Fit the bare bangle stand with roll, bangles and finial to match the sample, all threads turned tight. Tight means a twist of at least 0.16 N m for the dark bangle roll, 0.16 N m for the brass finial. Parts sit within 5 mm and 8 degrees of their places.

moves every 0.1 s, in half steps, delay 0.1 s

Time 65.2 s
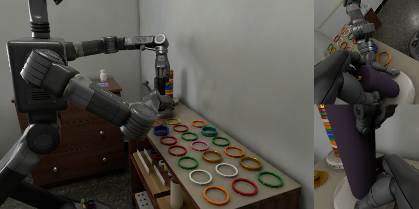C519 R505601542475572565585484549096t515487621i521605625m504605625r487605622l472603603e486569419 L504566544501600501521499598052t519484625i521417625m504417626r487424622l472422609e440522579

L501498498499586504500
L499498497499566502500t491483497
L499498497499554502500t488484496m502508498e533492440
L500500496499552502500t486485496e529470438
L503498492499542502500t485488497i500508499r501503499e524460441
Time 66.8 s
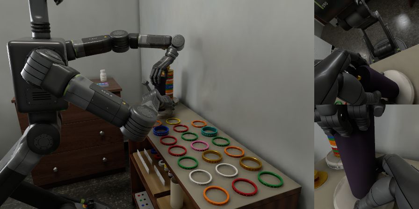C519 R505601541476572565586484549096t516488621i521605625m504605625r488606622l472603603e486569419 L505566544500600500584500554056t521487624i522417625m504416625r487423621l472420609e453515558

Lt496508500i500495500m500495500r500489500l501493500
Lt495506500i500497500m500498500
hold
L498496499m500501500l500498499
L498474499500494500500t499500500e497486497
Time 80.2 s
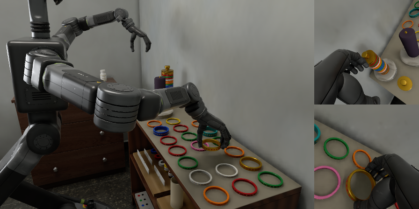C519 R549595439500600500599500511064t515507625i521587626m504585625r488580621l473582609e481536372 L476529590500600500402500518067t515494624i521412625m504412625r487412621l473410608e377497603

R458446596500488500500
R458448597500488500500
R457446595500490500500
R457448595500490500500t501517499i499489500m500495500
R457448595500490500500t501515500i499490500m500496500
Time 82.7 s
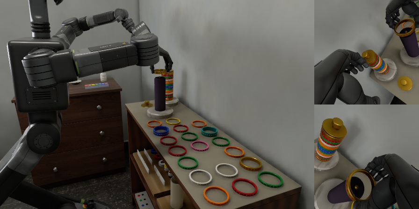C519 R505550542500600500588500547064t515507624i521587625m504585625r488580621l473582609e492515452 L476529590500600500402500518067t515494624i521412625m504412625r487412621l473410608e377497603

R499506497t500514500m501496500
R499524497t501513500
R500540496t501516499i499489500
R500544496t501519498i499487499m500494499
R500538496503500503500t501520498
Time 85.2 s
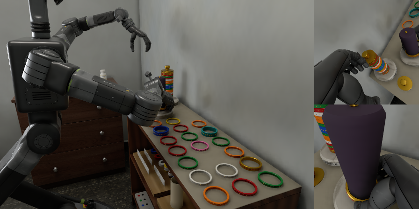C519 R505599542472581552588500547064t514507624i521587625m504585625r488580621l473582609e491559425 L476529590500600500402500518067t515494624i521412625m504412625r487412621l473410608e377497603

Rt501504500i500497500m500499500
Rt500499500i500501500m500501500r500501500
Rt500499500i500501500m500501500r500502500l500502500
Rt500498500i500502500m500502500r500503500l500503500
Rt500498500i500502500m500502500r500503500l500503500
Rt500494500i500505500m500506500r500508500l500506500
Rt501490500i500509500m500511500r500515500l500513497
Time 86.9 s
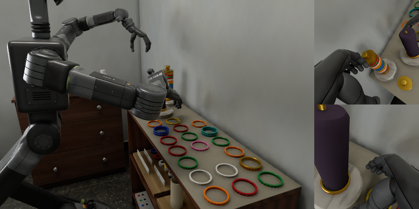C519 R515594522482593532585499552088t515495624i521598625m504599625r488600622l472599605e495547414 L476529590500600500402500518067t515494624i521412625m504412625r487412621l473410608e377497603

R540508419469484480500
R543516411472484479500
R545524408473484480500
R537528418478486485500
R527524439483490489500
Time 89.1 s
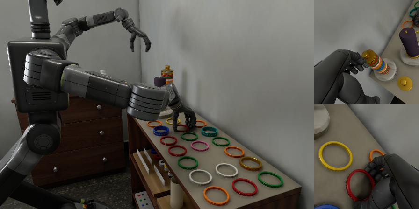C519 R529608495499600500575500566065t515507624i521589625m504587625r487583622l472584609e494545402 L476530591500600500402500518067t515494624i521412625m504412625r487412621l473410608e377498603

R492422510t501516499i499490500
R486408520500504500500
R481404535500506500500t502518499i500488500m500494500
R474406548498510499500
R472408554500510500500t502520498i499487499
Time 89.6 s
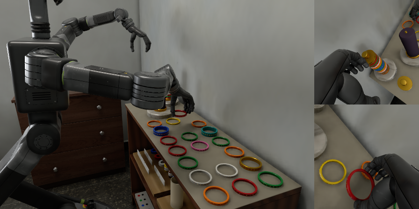C519 R526587502500600500578500562065t515508624i521589625m504587625r487582622l472584609e497535407 L476529590500600500402500518067t515494624i521412625m504412625r487412621l473410608e377498603

R470410553500510500500
R470408553500510500500
R470406553500510500500t501518499i500487500
R471406555500510500500t501517499i500488500
R469414557500510500500t500516499i500489500m501495499
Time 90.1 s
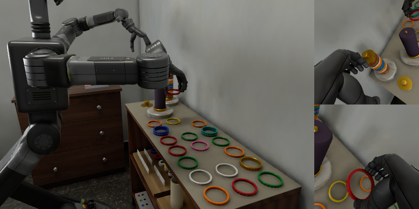C519 R519565515500600500584500555065t515508624i521589625m504587626r487582622l472584609e498524422 L476529590500600500402500518067t515494624i521412625m504412625r487412621l473410608e377498603

R463424565500510500500t500515499
R460438575500510500500
R454460583500508500500t501515499
R454478585500506500500
R460492573501504498500
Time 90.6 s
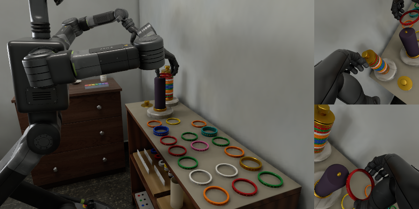C519 R509552535499600500587501549065t515508624i521589625m504587625r487582622l472584609e494515444 L476529591500600500402500518067t515494624i521412625m504412625r487412621l473410608e377497603

R472496554501504498500
R483498528
hold
hold
hold
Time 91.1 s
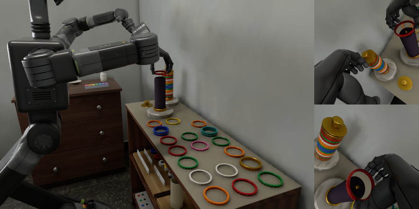C519 R505552542500600500588500547065t515508624i521589625m504587625r487582622l472584609e491514452 L476529590500600500402500518067t515494624i521412625m504412625r487412621l473410608e377497603

hold
R497516497
R498536495
R498544495502500501500
R500538496506500502500
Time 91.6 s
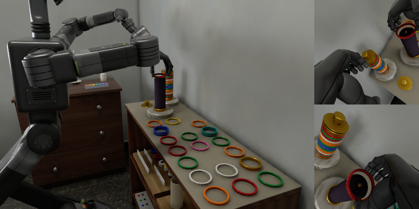C519 R505557542500600500588500547065t515508624i521589625m504587625r487582622l472584609e492517451 L476529591500600500402500518067t515494624i521412625m504412625r487412621l473410608e377497603

R500530494514500507500
R501526492525500513500
R502524490532500518500
R504526489535500519500
R503526491537500520500
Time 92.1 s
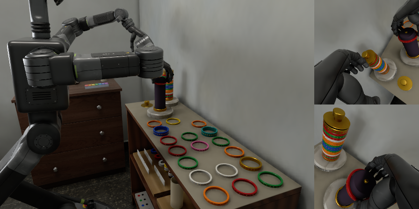C519 R505565542489597520588500547065t515508624i521589625m504587625r487582622l472584609e496527441 L476529590500600500402500518067t515494624i521412625m504412625r487412621l473410608e377497603

R503528491538500518500t502515499i498489500
R501530492537500520500
R501536492535500519500
R500552494531500515500
R500572496522500510500e484576468
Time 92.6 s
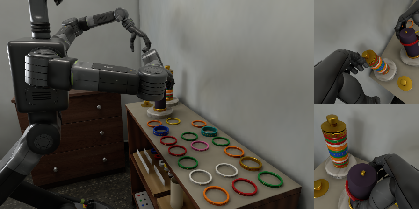C519 R505573541475584548588500547065t516507624i520588625m504586625r487582622l472584609e496542427 L476529590500600500402500518067t515494624i521412625m504412625r487412621l473410608e377497603

R499594497512500507500
R498606499
R498598499
R498572499t500516499i500490500
R498538499
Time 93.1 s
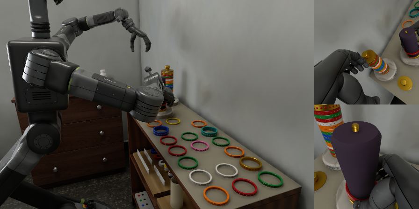C519 R506595541472581552588500547065t515507624i520588625m504586625r487582622l472584609e492557425 L476530590500600500402500518067t515494624i521412625m504412625r487412621l473410608e377497603

hold
hold
Rm501493499r500497500l500498500
Rt500511499i500497500
Rt500506500i500498500m500497500r500499500l500499500
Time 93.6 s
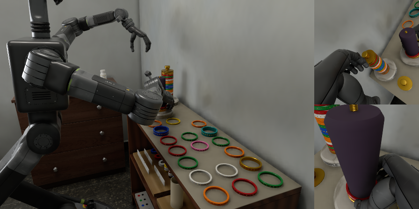C519 R505598541472581552588500547061t515509624i521583625m504588625r487580622l472582609e491558425 L476529590500600500402500518067t515494624i521412625m504412625r487412621l473410608e377497603

Rt500501500i499500500m499500500r500502500l500502500
Rt500499500i500501500m500501500r500504500l500503500
Rt500499500i500502500m501502500r500504500l500503500
Rt500498500i500503500m501502500r500504500l500503500
Rt500498500i500503500m500503500r500503500
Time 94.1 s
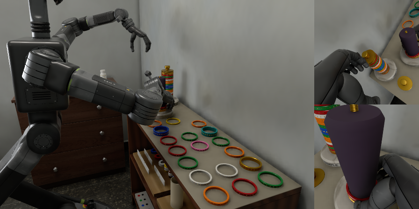C519 R505597541472581552588500547066t515507624i520585625m504590625r487584622l472586609e491558425 L476529591500600500402500518067t515494624i521412625m504412625r487412621l473410608e377497603

Rt501491500i500509500m500508500r500511500l501507498
Rt500488500i500512500m500510500r500513500l501510497
Rt500491500m500507500
Ri501504500m500501500l500505498
Rr500502500l499503499
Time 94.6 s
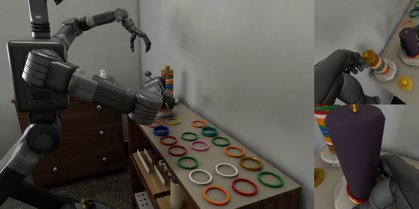C519 R505597542472581552588500547089t515495624i521598625m504600625r487598622l473597606e491558425 L476529590500600500402500518067t515494624i521412625m504412625r487412621l473410608e377497603

hold
R506492485496500499500
R518482462489500494500
R531472433483500489500
R538468409479500488500
R535476394478500490500
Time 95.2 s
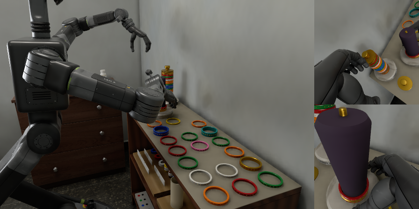C519 R510594533476586545588500547089t515495624i521598625m504599625r487599622l472599605e494552417 L476529591500600499402500518067t515494624i521412625m504412625r487412621l473410608e377497603

R527488386480500491500
R519498384484500492500
R518500381486500493500
R518502381486500493500
R516502380485500494500
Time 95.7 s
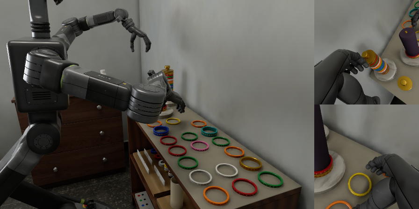C519 R517593504484593532589499546089t515495624i521598625m504599625r487599622l472599605e492545395 L476529590500600500402500518067t515494624i521412625m504412625r487412621l473410608e377497603

R516502382485502494500
R517502378486502493500
R516504380486500493500
R516504382485500494500
R518502383485502494500
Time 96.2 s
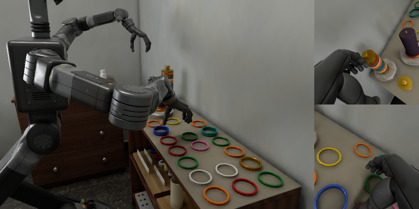C519 R521594474490597521589500546089t515495624i521598625m504599625r487599622l472599605e482539374 L476529590500600500402500518067t515494624i521412625m504412625r487412621l473410608e377497603

R518502381486502493500
R518504383486500493500
R516504382486500493500
R515510384486502493500
R517518385488502493500
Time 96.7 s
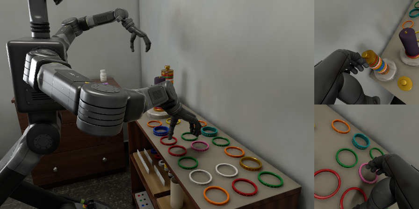C519 R526595444496600509589500545089t515495624i521598625m504599625r487599622l472599605e469534358 L476529590500600500402500518067t515494624i521412625m504412625r487412621l473410608e377497603

R516526397489500496500
R513526419491500497500
R507520447492500497500
R503510475
hold
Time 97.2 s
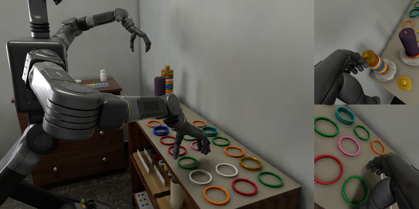C519 R529601424500600501590500544089t515495624i521598625m504599625r487599622l472599605e461532352 L476529590500600500402500518067t515494624i521412625m504412625r487412621l473410608e377497603

hold
hold
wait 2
R501498503
hold
hold
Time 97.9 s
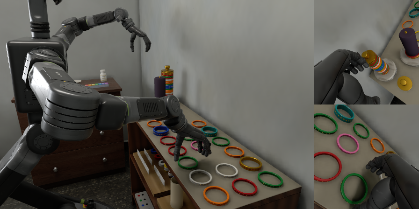C519 R529601424500600500590500544089t515495624i521598625m504599625r487599622l472599605e461532353 L476529590500600500402500518067t515494624i521412625m504412625r487412621l473410608e377497603

R499498502
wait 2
R496518500t500506500i500494500m500495500r500495500l501497501
R496536500t500512500i500489500m500489500r500490500l501492503
R496542499t500512500i500489500m500488500r500489500
R498532499t500502500i500499500m500499500l500494502
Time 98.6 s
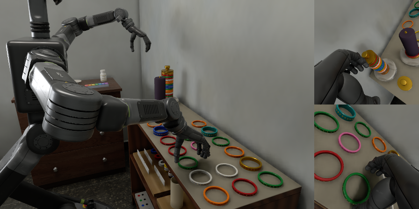C519 R529606424500600500590500544071t515504624i521590625m504591625r487592622l473593607e462534353 L476529590500600500402500518067t515494624i521412625m504412625r487412621l473410608e377497603

R498518499t500509500i500496500m500498500r500495500l500494501
Rt501500500i499500500m500496500
Rt501507500i500496500m500497500r500496500l500497501
Rt501514500i500491500m500496500
Rt501521499i500488500m500495500l500499500
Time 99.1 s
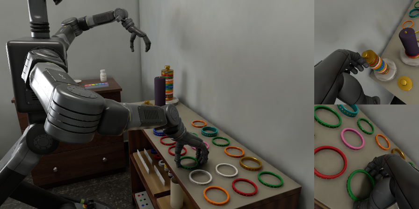C519 R529609424500600501590499544066t515506624i521589625m504587625r487584622l473586609e462534354 L476529590500600500402500518067t515494624i521412625m504412625r487412621l473410608e377497603

R498500499
R498476499t501520498i499487500m500494500r500499500l500498500
R498448506
R496424528i499486499e506480502
R487422557
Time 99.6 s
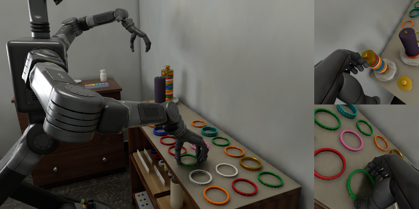C519 R529603425500600500590500544064t515509625i521589625m504587625r487582622l473584609e462532353 L476529590500600500402500518067t515494624i521412625m504412625r487412621l473410608e377497603

R482430585
R479444597
R481448604t501518498i500487500
R479448603t501517499i500488500
R477448602500498500500e565492567
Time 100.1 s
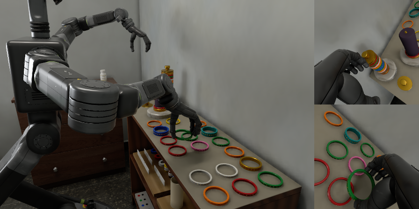C519 R524587447500600500590500544064t515508624i521588625m504586626r487582622l473584609e475533364 L476529590500600500402500518067t515494624i521412625m504412625r487412621l473410608e377497603

R477448602t500516499m500495499
R479448603t500515499
R478448605i499489500
R479450603
R477448602500498500500t501515499
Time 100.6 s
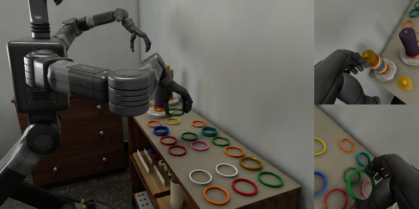C519 R519575473500600500589500545064t514508624i521588625m504586625r487582622l473584609e490530385 L476529590500600500402500518067t515494624i521412625m504412625r487412621l473410608e377498603

R477448602
R477448602
R477448602
R475448602
R478448601503498499500
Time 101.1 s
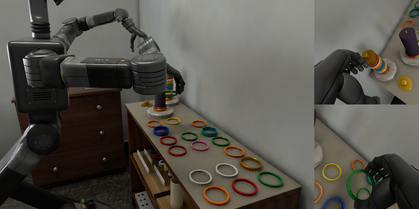C519 R514563499499600500589501546064t514508624i521588625m504586625r487582622l473584609e498523411 L476529591500600500402500518067t515494624i521412625m504412625r487412621l473410608e377498603

R477450602
R477456602
R477464604
R475476608
R476486606501498498500
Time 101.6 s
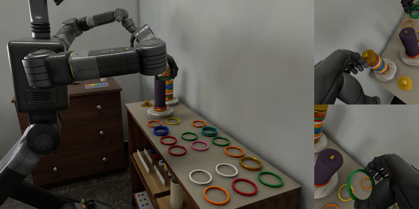C519 R508552525499600500589500546064t514508624i521588625m504586625r487582622l473584609e496516438 L476529591500600500402500518067t515494624i521412625m504412625r487412621l473410608e377498603

R479494590
R484496567
R492496533
hold
hold
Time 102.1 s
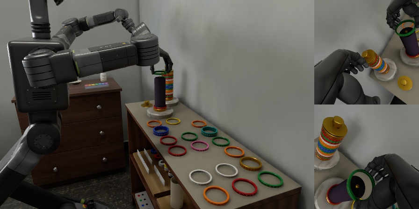C519 R505551543500600500588500547064t514508624i521588625m504586625r487582622l473584609e491515452 L476529591500600499402500518067t515494624i521412625m504412625r487412621l473410608e377497603

hold
hold
hold
hold
R498498495
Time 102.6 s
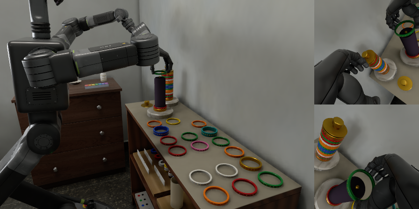C519 R505551543500600501588500547064t514508624i521588625m504586625r487582622l473584609e492515452 L476529591500600500402500518067t515494624i521412625m504412625r487412621l473410608e377497603

hold
hold
hold
hold
R499516497
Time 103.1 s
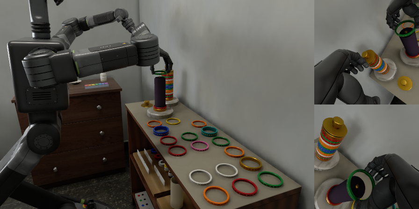C519 R505551542500600501588500547064t514508624i521588625m504586625r487582622l473584609e492515451 L476529590500600500402500518067t515494624i521412625m504412625r487412621l473410608e377497603

R500534496
R500544496
R500540496503500503500
R500532496512500507500
R503524492523500513500
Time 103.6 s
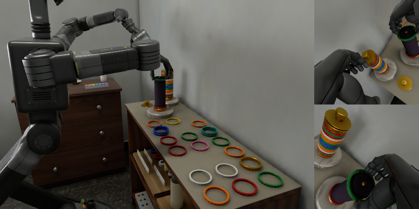C519 R505561542498600503588500547064t514508624i521588625m504586625r487582622l473584609e493521449 L476529591500600499402500518067t515494624i521412625m504412625r487412621l473410608e377497603

R503522491531500515500
R504524489534500519500
R502528490535500519500
R503528491537502520500
R503530491537500520500
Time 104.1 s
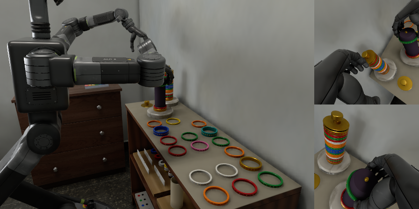C519 R505567542483594531588500547064t515508624i521588625m504586625r487582622l473584609e497533436 L476529590500600500402500518067t515494624i521412625m504412625r487412621l473410608e377497603

R503532492535500519500
R501546492531500515500
R500562494525500513500e485574465
R500586496516500508500t499516499m501496500
R499602497
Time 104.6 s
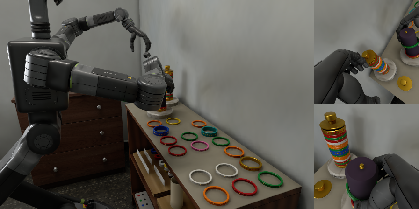C519 R505580542472581552588500547064t515508624i521588625m504586625r487582622l473584609e494550425 L476529590500600500402500518067t515494624i521412625m504412625r487412621l473410608e377497603

R499596497
R499576497
R499540497
hold
hold
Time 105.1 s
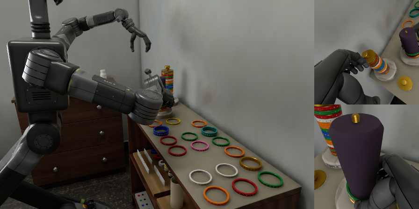C519 R505595542472581552588500547064t514508624i522588625m504586625r487582622l473584609e491558425 L476529591500600500402500518067t515494624i521412625m504412625r487412621l473410608e377497603

hold
Rt501508500i499494500m500498500
Rt500499500i500499500m500499500
Ri500501500m500501500r500501500l500501500
R498498499500500500500t500499500i500502500m500502500r500502500l500502500
Rt500499500i500503500m500503500r500503500
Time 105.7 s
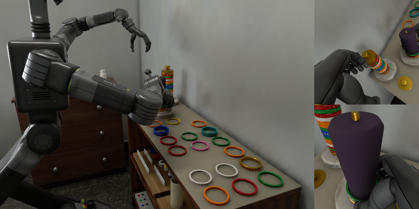C519 R505595542472581552588500547068t514506624i522590625m504588625r487583622l472585609e491558425 L476529590500600500402500518067t515494624i521412625m504412625r487412621l473410608e377497603

Rt500498500i500503500m500503500r500504500l500503500
Rt500492500i500507500m500508500r500513500l500509498
Rt501490500i500508500m500509500r500513500l500510497
Ri499505500r500510499l500509496
hold
